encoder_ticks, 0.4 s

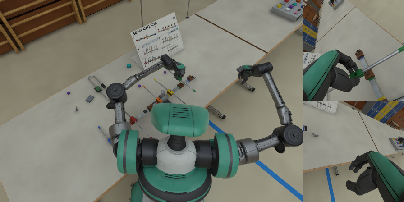R joints 118 77 -80 96 83 -76 19, 579 -405 239, 0 0 -100, 100 1 0, 28, tips 15 25 124, 24 68 125, 6 69 125, -10 40 66, -21 39 59. L joints 115 20 -88 75 89 -60 13, 645 -42 177, 0 0 -100, -72 70 0, 13, tips 15 -33 124, 23 -60 125, 6 -61 125, -10 -42 56, -22 -42 51. Torso joints 132. Base. Camera -261 75 1157, 59 4 -81, 5 -100 -2
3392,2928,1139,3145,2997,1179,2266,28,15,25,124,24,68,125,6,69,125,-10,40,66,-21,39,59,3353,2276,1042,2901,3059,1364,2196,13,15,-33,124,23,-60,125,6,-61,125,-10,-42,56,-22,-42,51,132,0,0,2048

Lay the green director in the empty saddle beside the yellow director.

3392,2929,1139,3145,2998,1180,2265,29,15,25,124,24,68,126,6,68,125,-10,40,66,-21,40,59,3337,2254,1044,2881,3053,1379,2183,0,16,-51,118,22,-51,122,6,-53,121,-10,-42,57,-21,-42,51,132,0,0,2048
